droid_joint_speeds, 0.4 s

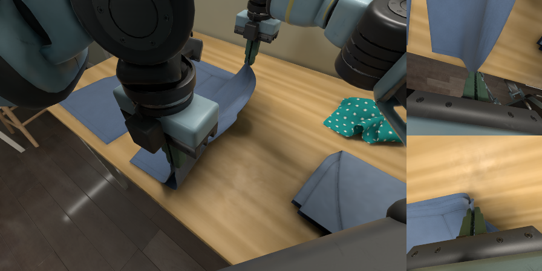R joints 132 18 -97 30 97 -94 62, 714 -294 872, 0 0 -100, -77 -63 0, 4. L joints 139 12 -83 109 107 -95 52, 382 -15 929, -1 0 -100, -73 -68 0, 3. Torso joints 281. Base. Head -14 52. Camera 225 -18 1175, 60 -15 -78, -25 -97 0

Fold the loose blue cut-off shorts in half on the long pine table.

[0.01, -0.40, 0.03, -0.78, -0.04, -0.12, -0.34, 0.98, 0.13, 0.08, 0.04, -0.12, 0.12, -0.10, -0.21, 0.98, -0.008, 0.000, 0.000, 0.000, 0.00, 0.00]
